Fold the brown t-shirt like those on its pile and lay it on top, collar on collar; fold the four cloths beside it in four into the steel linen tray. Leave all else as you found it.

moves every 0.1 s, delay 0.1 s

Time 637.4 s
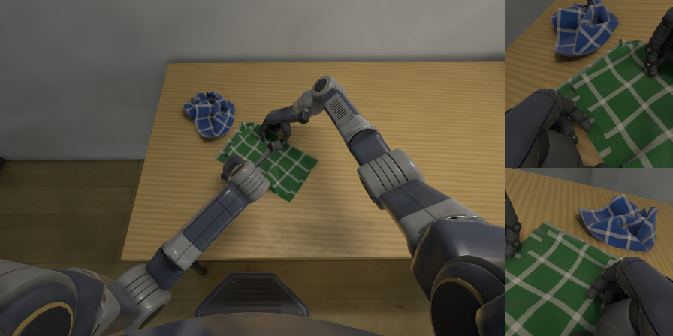C560 R511665369486595471411501545028t515517624i515576625m506543574r490541566l479539559e559603302 L492665338531594515568489428028t515483625i515424625m506456574r490460566l479461560e441630254 E500560

L498500502
L496500504
L496500506
L496500507
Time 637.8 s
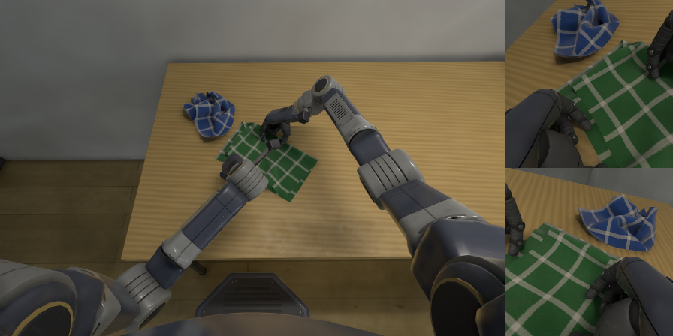C560 R511665370486595471411501545027t515517625i515576626m506543574r490541566l479539559e559603302 L491665340531594515568489428028t515483625i515424625m506456574r490460566l479461560e441630255 E500560

L496500506
L496500505
L497499504
Ri499502500 L498499502i499499501
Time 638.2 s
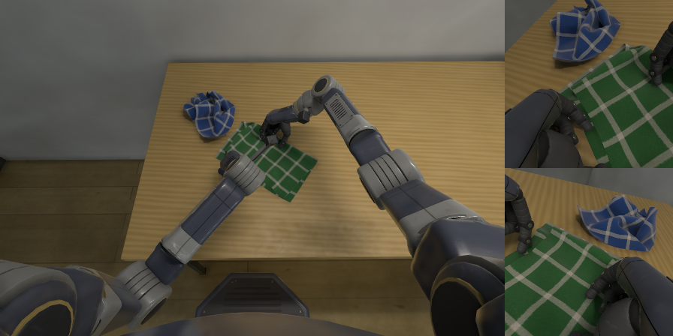C560 R511665370486595471411501545027t515517625i515576626m506543574r490541566l479539559e559603302 L490665342531594515568489427028t515483625i515424625m506456574r490460566l479461560e441630256 E500560

hold
L499500499
hold
Li500500499
L500497500
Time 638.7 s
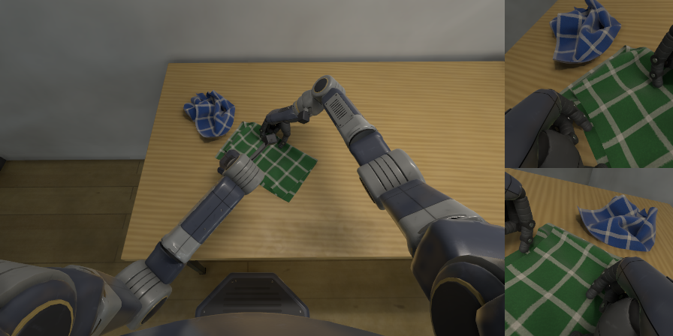C560 R511665370486595471411501545027t515517625i515576626m506543574r490541566l479539559e559603302 L490664343531594515568489427028t515483625i515424626m506456574r490460566l479461560e441630256 E500560

L500493500
Ri500502500 L502490501
L504491503
L507494506502500502500e501497515
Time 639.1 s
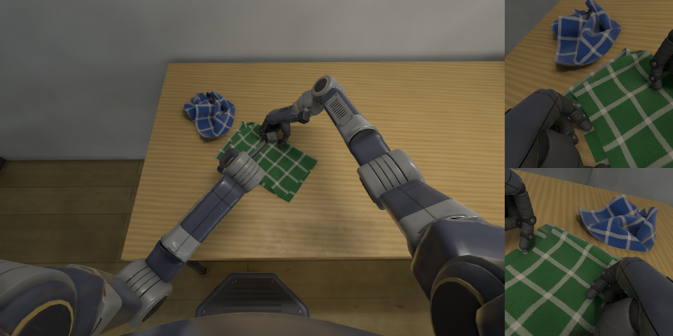C560 R511665370486595471411501545027t515517625i515576625m506543574r490541566l479539559e559603302 L490662343531594515568489428028t515483625i515424625m506456574r490460566l479461560e442629258 E500560

L511498509504500505500
L512500509504500506500
L511502507504500505500
L507505504
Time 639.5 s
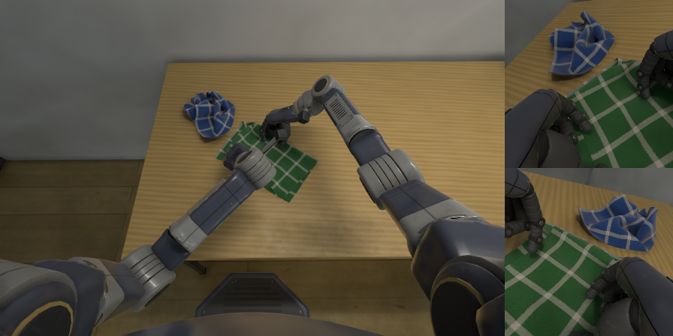C560 R511665369486595471411501545027t515517625i515576625m506543574r490541566l479539559e559603302 L494661347525595520569497427028t515483625i515424625m506456574r490460566l479461560e443628265 E500560

L503509501501500501500
L500510500
L499508500
L499505500
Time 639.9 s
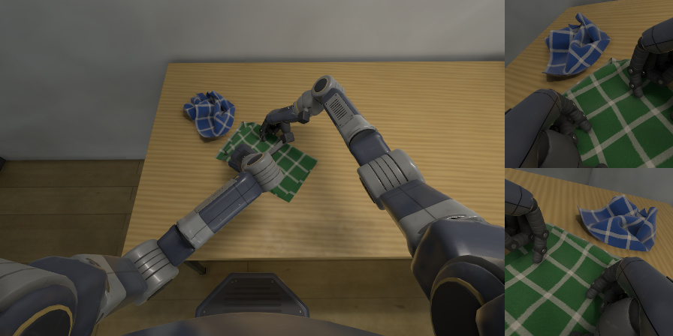C560 R511665369486595471411501545027t515517625i515576625m506543574r490541566l479539559e559603302 L496665348523595521569500427028t515483625i515424625m506456574r490460566l479461560e444628266 E500560

L499502499
hold
Lt500499500
Rt500504499i500498500 Lt500496500i500502501
Rt500506499i500496500 Lt500495500i500504501
Ri500495500 Lt500494500
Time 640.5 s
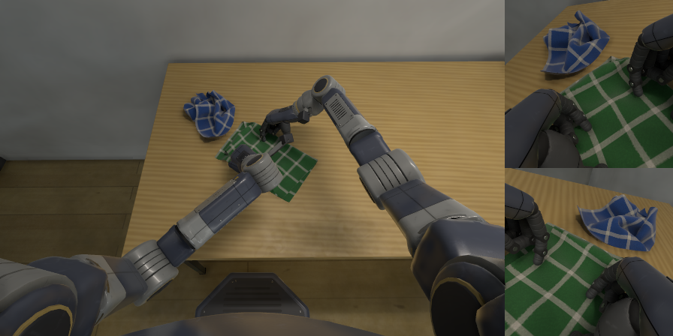C560 R511665370486595471411501545026t515519624i515576625m506543574r490541566l479539559e559603302 L496665348524595521569499427027t515482625i515425625m506456574r490460566l479461560e443628266 E500560

Rt500504500 L500502499500500501500t500495500i500506500
Ri500495500 Lt500495500i500507500
Rt500503500i500495500 Lt499495500i500507500
Rt500503500i500495500 Lt499495500i500507500
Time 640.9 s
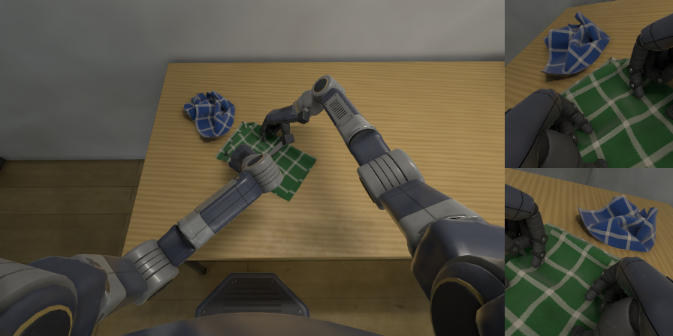C560 R511665370486595471411501545019t515524624i515572625m506543574r490541566l479539559e559603302 L496665348523595522569500427019t516477625i515430626m506456574r490460566l479461560e444628266 E500560

Rt500503500i500495500 Lt499494499i500508499
Rt500503500i500495500 Lt500494499i501508499
Rt500503500i500494500 Lt500494500i501507500
Rt500503500i500494500 Li501505500
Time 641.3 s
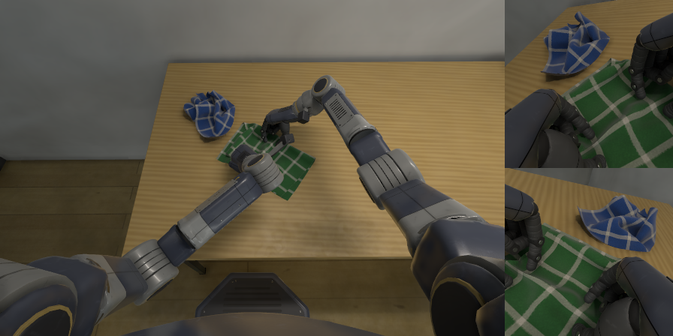C560 R511665370486595471411501545014t515527624i515568626m506543574r490541566l479539559e559603302 L496665348523595522568500427009t516472624i515439625m506456574r490460566l479461560e444628266 E500560

Rt500503500i500494500 Lt499496500i500505500
Rt500504500i500494499 Lt499494500i500507500
Ri500493499 Lt499494500
Rt500504500 Lt499493500i501508499
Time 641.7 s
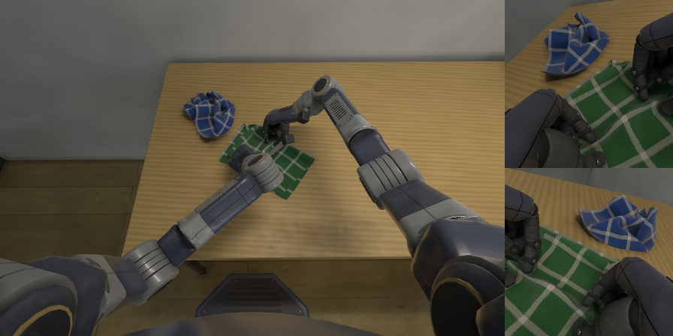C560 R511665370486595471411501545007t515531624i516562625m506543574r490541566l479539559e559603302 L496665348523595522568500427004t516469625i516443627m506456574r490460566l479461560e444628266 E500560

R500502498t500504500 Lt499492499i501509498
Ri500496500 Lt500484494i503516494m500500499r500500499l500500499
Rt499504500 Lt502469487i506530486m500500497r500500497l500500497
Rt499504500i500496500 Lt505457477i509539474l501500497
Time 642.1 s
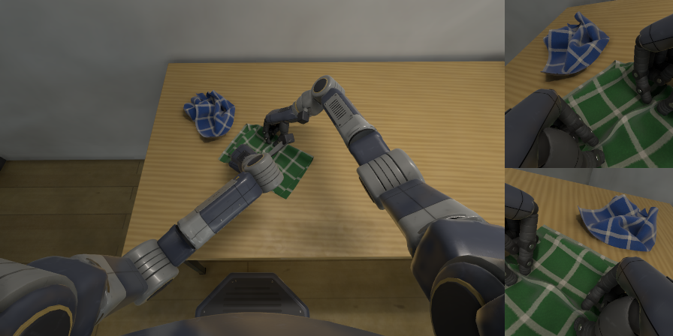C560 R511665370486595471411501545001t516534624i516557625m506543574r490541566l479539559e559603302 L496665348523595522568500427000t516466625i517451625m506456574r490460566l479461559e444628266 E500560

Rt500505500i501496500 Li508537475m500500497r500500497
Rt500506500i501495500 Lm500500497r500500497l501499497
Rt500507499i501494499 Lm500500497r500500497
Rt499507499i500494498 Lm500500497r500500497
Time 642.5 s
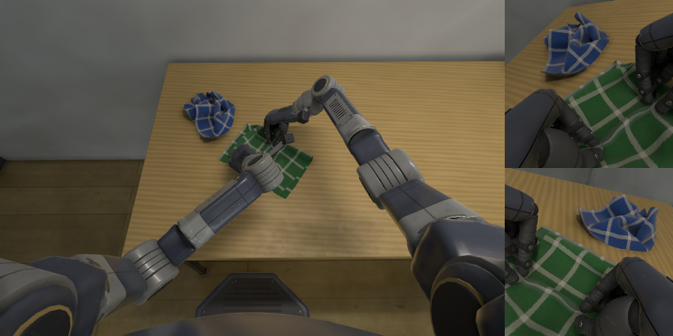C560 R511665370486595471411501545000t516537625i516555626m506543574r490541566l479539559e559602302 L496665348523595522569500427000t515464625i517451625m506456570r490460562l479460555e444628266 E500560

Rt499507499i500496499 Lm500500497r500500497l500500498
Rt501517494i503484494m500500499r500500499l500500499 Lm500500497l500500498
Rt503531485i506470485m500500497r500500497l500500497 Lm500500497r500499497l500500498
R501499498500500500500t505541476i509460475l501500497 L499499498m500500497l500499498
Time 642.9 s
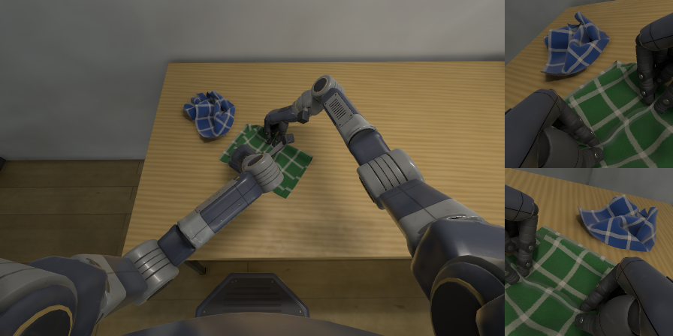C560 R511665370487595471411501545000t516539625i517554626m506543574r490541566l479539559e559602302 L496665348523595522569500427000t515464625i517451625m506456566r491460559l479460553e444628266 E500560

R501495497t504541477m500500497r500500497 L499495498500500501500m500499498
R501488497501501501500m500500497r500500497l501501498 L499488499501501501500m500499498r499499499
R500482497502502502500m500500497l501501498 L500481499502502501500l500499499
R500477498502502502500m500500497r500500497l500500498e511502495 L499478499502502502500r499499499
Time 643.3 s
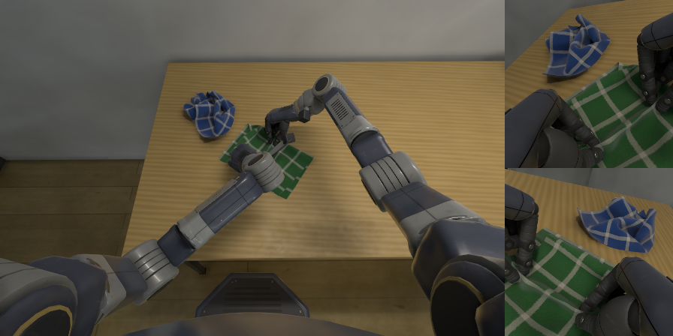C560 R512662369485595472411500546000t516539625i516553626m506543570r490541562l479540556e562605299 L496662348522595522568501426000t515464625i517451625m506455563r490459557l479459551e444627265 E500560

R500475498501502502500m500500497r500500497l500500498e511499497 L499476499502502503500r500498499
R501476499501502502500m500500497l500500498 L499476500502502503500
R501478498501502502500m500500497r500501497l500501498 L500478500502502502500
R500482498501502502500m500500497l500501498 L500482499
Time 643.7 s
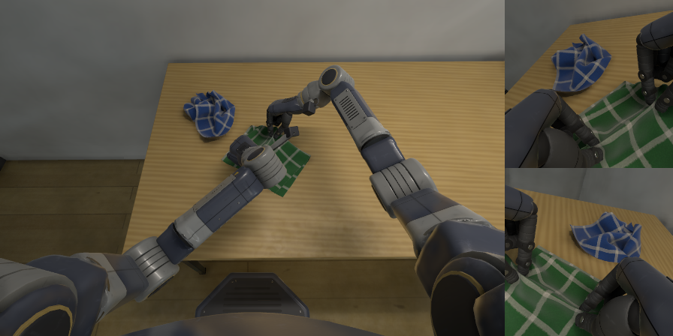C560 R512652369482595475413496548000t516539625i516553626m506543566r490540559l479540553e566605297 L495652348519595524565506425000t515464625i517451625m506455563r490457556l478458550e444627268 E500560

R500486498m500501498 L499487499501501501500
R500492499m500501498r499501499l500501499 L499492499
Rm500501499
Rm500501499r499501499
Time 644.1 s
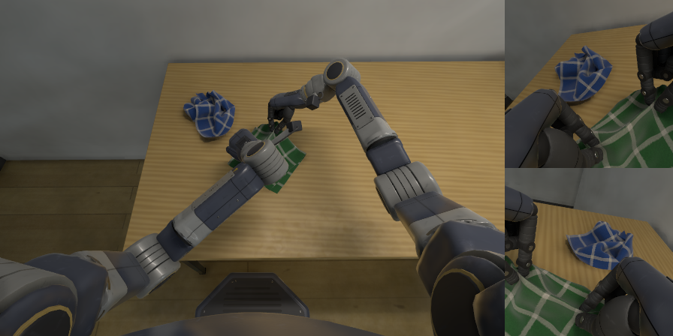C560 R512647369480595476413495550000t516539625i516553626m506544563r490542557l478541551e567605297 L495647348518595525564508424000t515464625i517450625m506455563r490457556l478458550e444627268 E500560

Rr500501499
hold
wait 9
R500493498501502501500 L500493499501502501500
R501486497502503502500 L499487500502503502500
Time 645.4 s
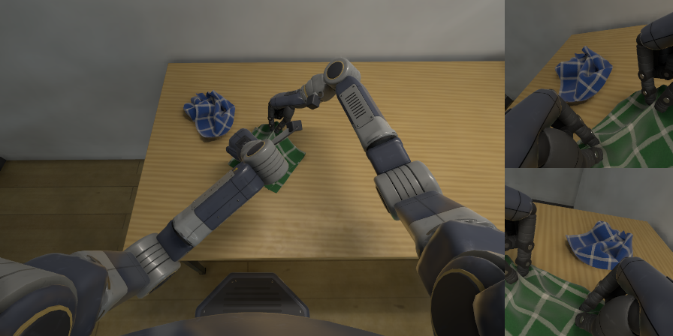C560 R512647369480595476413494550000t516539625i516553626m506545563r490543556l478541551e567606296 L495647348518595525564508424000t515464625i517451625m506455563r490457556l478458550e444627268 E500560

R503479496503504502500 L499479500503504502500
R503474495503506503500 L499474500503506503500
R503470496504507504500 L498471500503507504500
R503470496504507504500 L497469501504508504500
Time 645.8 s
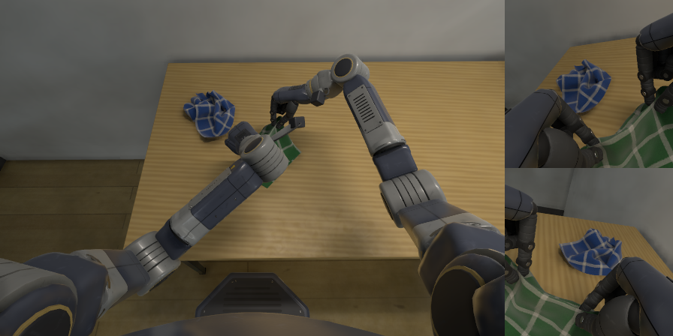C560 R513637368474595482418489556000t515539625i516553626m506545563r490543556l478541551e570609292 L495637349516595528558514419000t515464625i517451625m506455563r490457556l478458550e444626270 E500560

R502470496504508504500 L497470502505508504500
R501472495504509504500 L496473502505508504500e495497508
R500474495504510503500 L495475503504510503500
R499475496505511502500e504505491 L494475503505512502500
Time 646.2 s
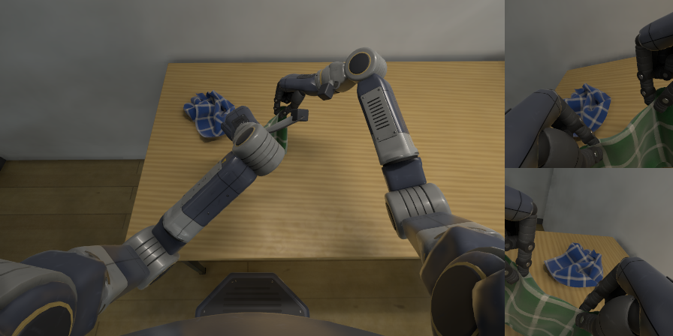C560 R514625367467594492427480565000t515539625i516553626m506545563r490543556l478541551e572612287 L493625350514594532546522414000t515463625i517451625m506455563r490457556l478458550e442625273 E500560

R498476497505512502500 L494476504505512501500
R498477496505512502500 L494477505505512501500
R497478496504512502500 L493478506505512501500
R497479496505512502500 L492479506505512502500
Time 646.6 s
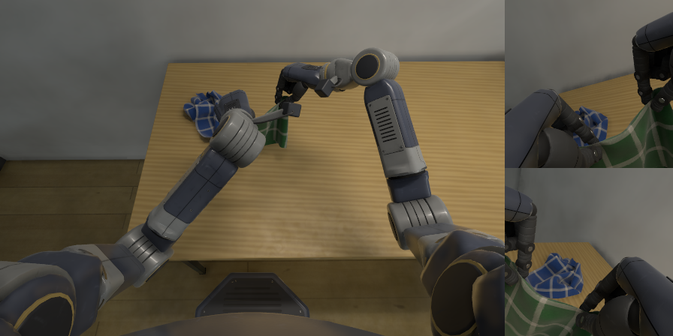C560 R513615366464593505440473575000t515539625i516553626m506545563r490543556l478541551e572614283 L491615352519592535529529409000t515463624i517450625m506455563r490457556l478458550e440625273 E500560

R496480496505512501500 L492479508506512502500
R496481496505512501500 L491480508506512501500
R494482496505512502500 L491482509505513501500
R494483497505512502500 L491483510505513502500
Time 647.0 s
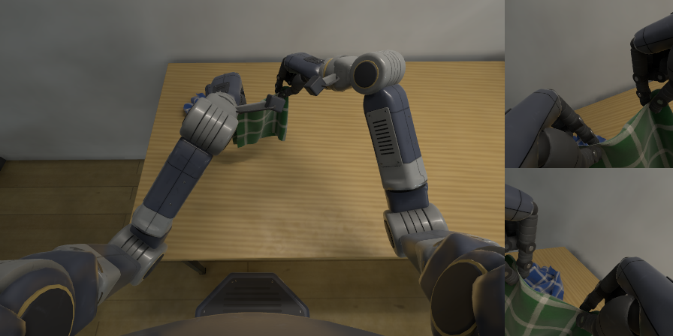C560 R512606365464592518456466583000t515539625i516553626m506545563r490543556l478541551e570617281 L488606356523589539511537408000t514463624i517450625m506455563r490457556l478458550e436624274 E500560

R494484497505512501500 L490484510505512502500
R493485497505512501500 L489485511505512501500
R502504499498496500500 L500499500501500500500
hold
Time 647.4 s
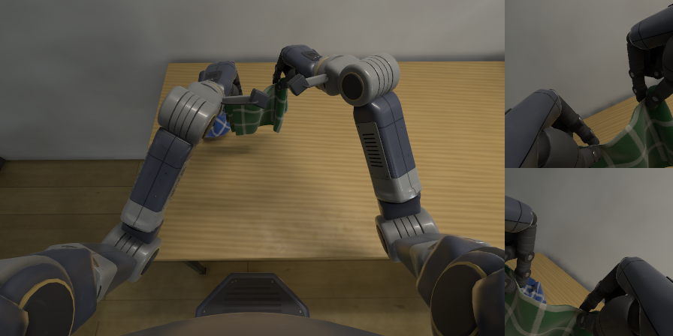C560 R509600365466589529469460586000t514539625i516553626m506545563r490543556l478541551e569618280 L487603358525588539503540408000t513463624i517450625m506455563r490457556l478458550e435624275 E500560

R504504501499496500500
L500500499500500500500t507460479
hold
hold
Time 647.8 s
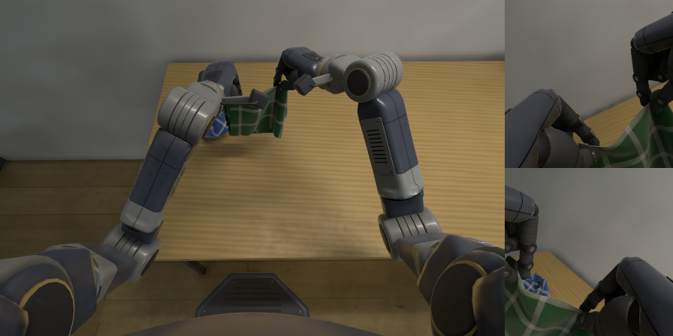C560 R511603365464590524463463585000t514539625i516553626m506545563r490543556l478541551e569617280 L487603358525588539503540408000t511462624i517450625m506455563r490457556l478458550e435624274 E500560

R500500499 L500499499
hold
hold
hold
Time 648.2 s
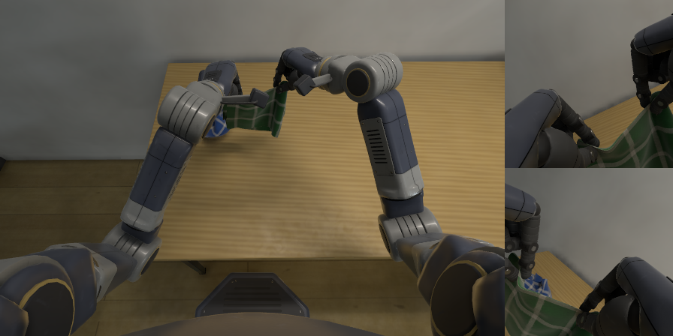C560 R511603365465590524463463585000t514539625i516553626m506545563r490543556l478541551e569617280 L487603359525588539503540408000t509460624i517451625m506455563r490457556l478458550e435624275 E500560

hold
Lt511463480
hold
hold
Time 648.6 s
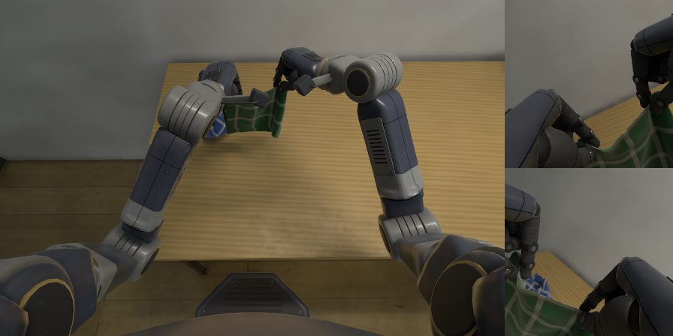C560 R511603365465590524463463585000t514539625i516553626m506545563r490543556l478541551e569617280 L487603359525588539503540408000t508460623i517451625m506455563r490457556l478458550e435624275 E500560

hold
hold
hold
hold
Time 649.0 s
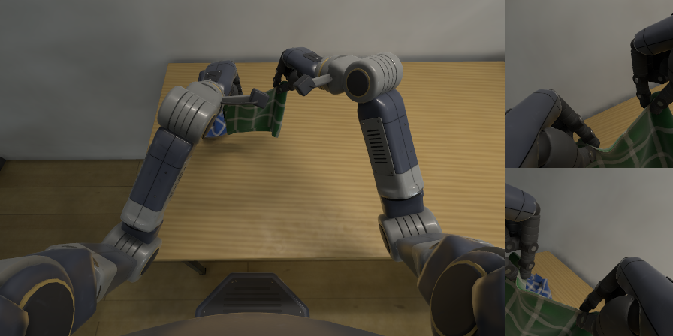C560 R511603365465590524463463585000t514539625i516553626m506545563r490543556l478541551e569617280 L487603359525588539503540408000t508460623i517451625m506455563r490457556l478458550e435624275 E500560

hold
hold
hold
hold
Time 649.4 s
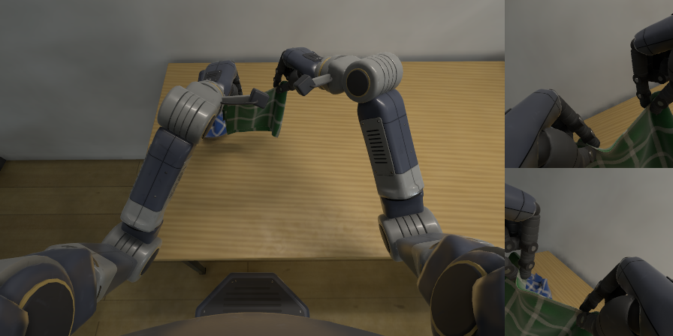C560 R511603365465590524463463585000t514539625i516553626m506545563r490543556l478541551e569617280 L487603359525588539503540408000t508460623i517451625m506455563r490457556l478458550e435624275 E500560

hold
hold
hold
hold
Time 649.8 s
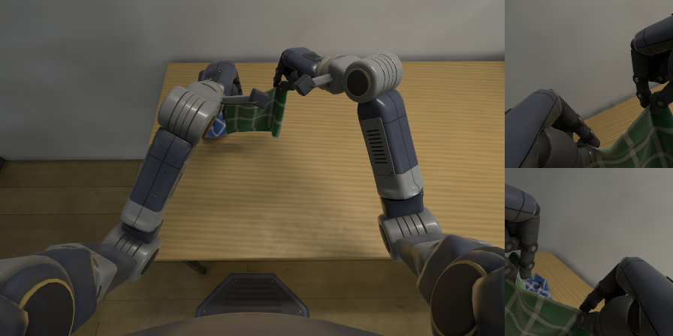C560 R511603365465590524463463585000t514539625i516553626m506545563r490543556l478541551e569617280 L487603359525588539503540408000t508460623i517451625m506455563r490457556l478458550e435624275 E500560

hold
hold
hold
R500498499501501500500 L498498500501502500500
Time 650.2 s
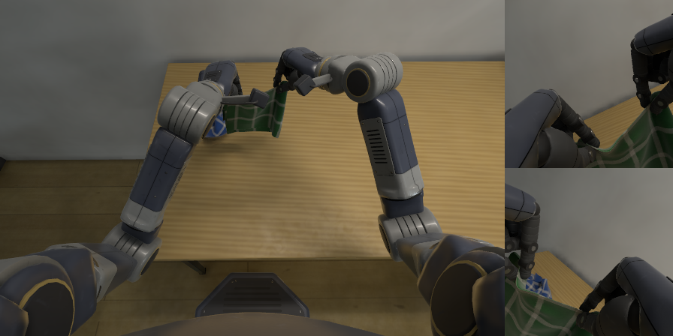C560 R511603365465590524463463585000t514539625i516553626m506545563r490543556l478541551e569617280 L487603359525588539503540408000t508460623i517451625m506455563r490457556l478458550e435624275 E500560

R499496499502503500500 L497496502501503500500
R498495498502505500500 L495495504501504501500i508537475
R497494498502507501500 L494494505502506501500
R497493498503508501500 L493493507503508501500
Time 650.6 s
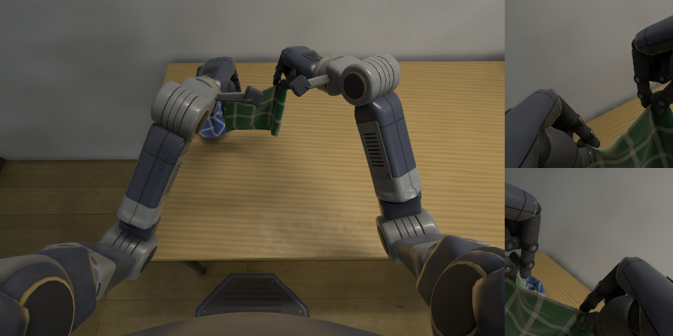C560 R510601365466589529469460586000t514539625i516553626m506545563r490543556l478541551e568618280 L485601361527588540497542409000t507460623i518451625m506455563r490457556l478458550e434624275 E500560

R497492497504508501500 L492492507503508502500
R496492497504508501500 L492491507503508502500
R497493498503507500500 L493492506502507501500
R498495499503506500500 L494494505502505500500
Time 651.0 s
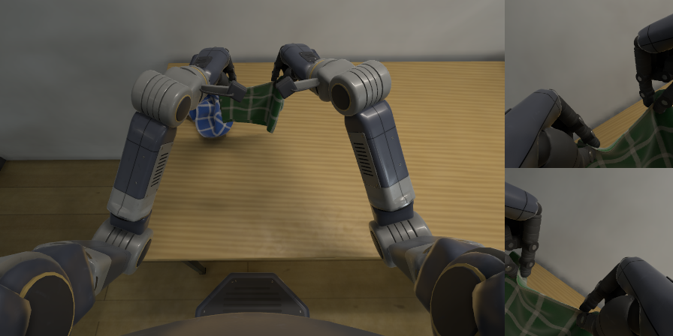C560 R509598365469587537479455587000t514539625i516553626m506545563r490543556l478541551e565620279 L483598364530587539485545412000t507460623i518451625m506455563r490457556l478458550e431622278 E500560

R500496499502504500500 L495495503502504500500
R501497498501502500500
R501498499
hold
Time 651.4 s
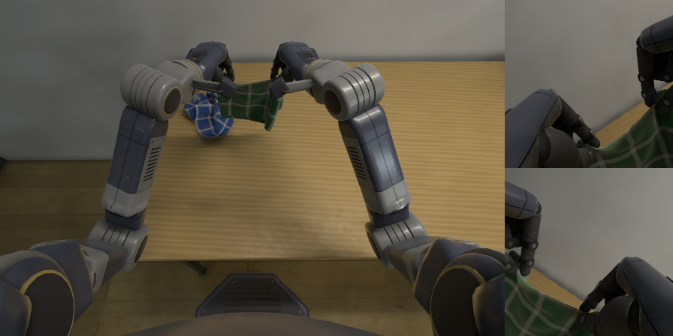C560 R508597365470586540483454587000t514539625i516553626m506545563r490543556l478541551e564620278 L482597365531586540482546413000t507460623i518451625m506455563r490457556l478458550e430622278 E500560

hold
hold
B500498500
B500495500
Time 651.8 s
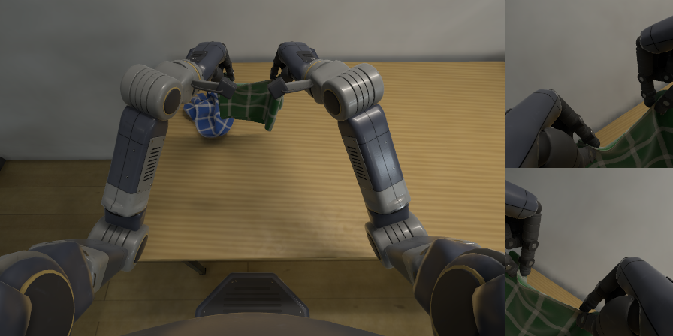C560 R508597365470587540483454587000t514539625i516553626m506545563r490543556l478541551e564620278 L482597365531586540482546413000t507460623i518451625m506455563r490457556l478458550e430622278 E500560

L499499500500500501500 B500491500
B500486500
B500482500
B501478500
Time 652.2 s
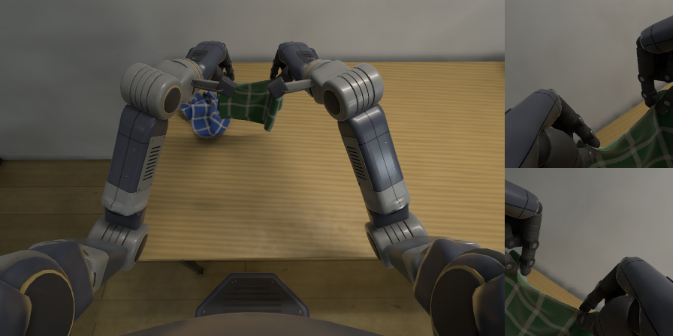C560 R508597365470587540483454587000t514539625i516553626m506545563r490543556l478541551e565620278 L482597365531586540482546413000t507460623i518451625m506455563r490457556l478458550e430622278 E500560

B501474500
B501470500
B500466500
B500463500
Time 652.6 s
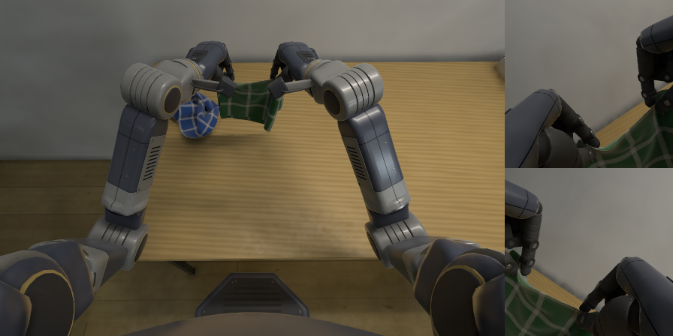C560 R508597365470587540483454587000t514539625i516553626m506545563r490543556l478541551e565620278 L482597365531586540482546413000t507460623i518451625m506455563r490457556l478458550e430622278 E500560

L500499498 B501460500
B501456499
B501452499
B501449500
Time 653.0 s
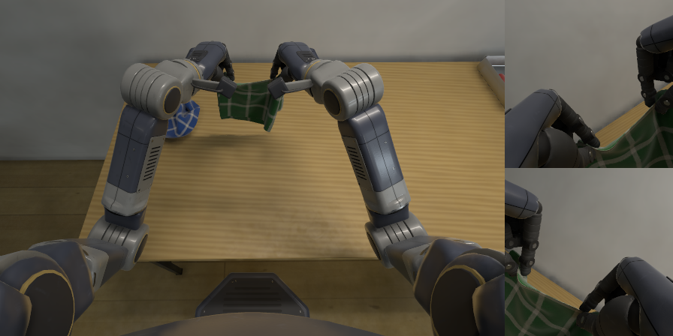C560 R508597365470587540483454587000t514539625i516553626m506545563r490543556l478541551e565620278 L482597365531586540482546413000t507460623i518451625m506455563r490457556l478458550e430622278 E500560

B501447500
B501444500
B501441500
B501438500
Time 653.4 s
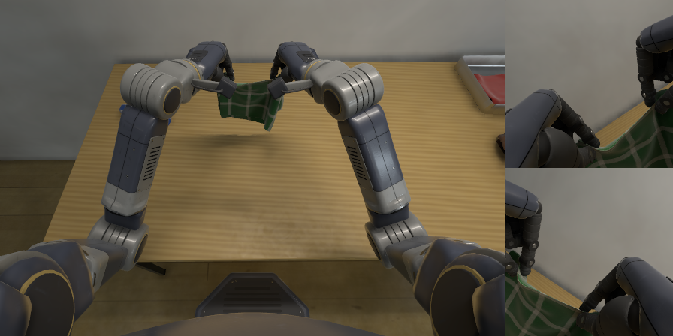C560 R508597365470587540483454587000t514539625i516553626m506545563r490543556l478541551e565620278 L482597365531586540482546413000t507460623i518451625m506455563r490457556l478458550e430622278 E500560

B501436500
B501435500
B501433499
B501431499
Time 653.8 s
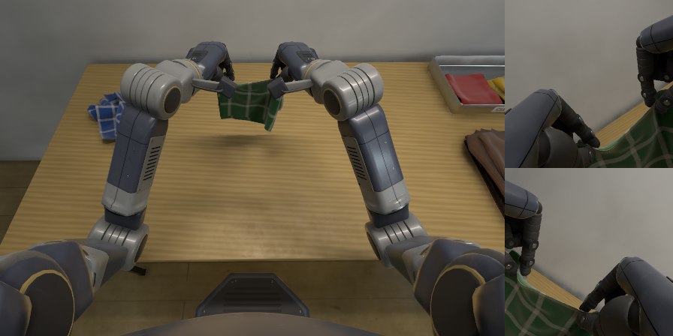C560 R508597365470587540483454587000t514539625i516553626m506545563r490543556l478541551e564620278 L482597365531586540482546413000t507460623i518451625m506455563r490457556l478458550e430622278 E500560

B502430500
B502429500
B501427500
B501426500
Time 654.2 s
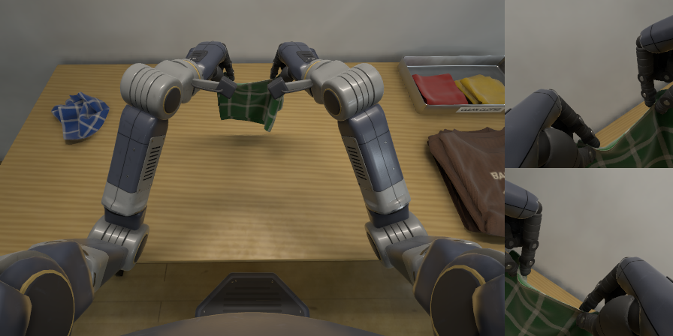C560 R508597365470587540483454587000t514539625i516553626m506545563r490543556l478541551e564620278 L482597365531586540482546413000t507460623i518451625m506455563r490457556l478458550e430622278 E500560

B501426500
B501427499
B501427500
B502426500
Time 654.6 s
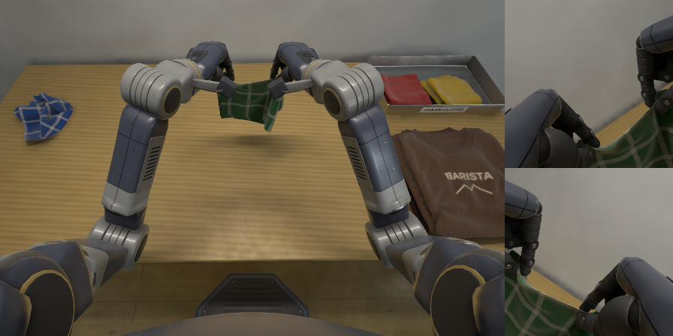C560 R508597365470586540483454587000t514539625i516553626m506545563r490543556l478541551e564620279 L482597365531586540482546413000t507460623i518451625m506455563r490457556l478458550e429622278 E500560

B502426500
B501428499
B501429500
B501430500
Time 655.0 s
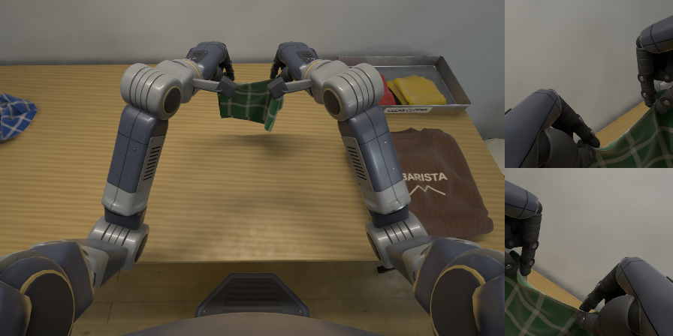C560 R508597365470586540483454587000t514539625i516553626m506545563r490543556l478541551e564620278 L482597365531586540482546413000t507460623i518451625m506455563r490457556l478458550e429622278 E500560

B501431500
B501433499
B501435500
B501437500
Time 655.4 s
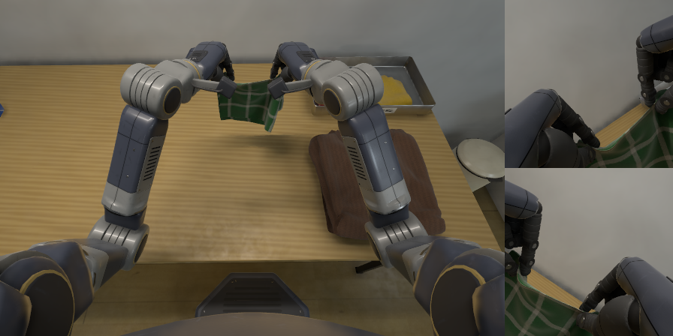C560 R508597365470586540483454587000t514539625i516553626m506545563r490543556l478541551e564620278 L482597365531586540482546413000t507460623i518451625m506455563r490457556l478458550e429622278 E500560

B501439500
B501441500
B501444500
B501447499
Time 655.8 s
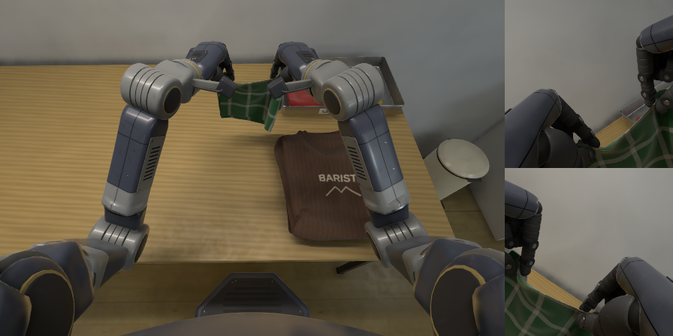C560 R508597365470586540483454587000t514539625i516553626m506545563r490543556l478541551e564620278 L482597365531586540482546413000t507460623i518451625m506455563r490457556l478458550e429622278 E500560

B501450499
B501453500
B501456500
B501459500
